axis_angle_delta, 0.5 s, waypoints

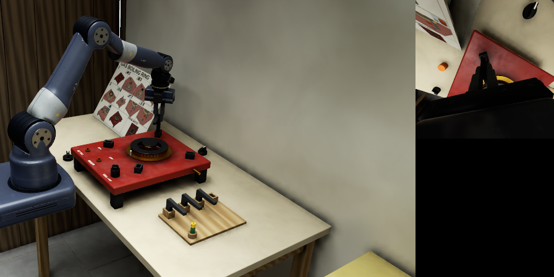R 587 81 170, 0 -1 -100, 70 -71 1, 12. Base. Camera -394 -1350 870, 60 69 -41, 78 -62 9

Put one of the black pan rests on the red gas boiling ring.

position: 0.0 0.0 -2.8; rotation: -0.68 0.72 0.09 0.1; gripper: 0.0
base: 0.0 0.0 0.0
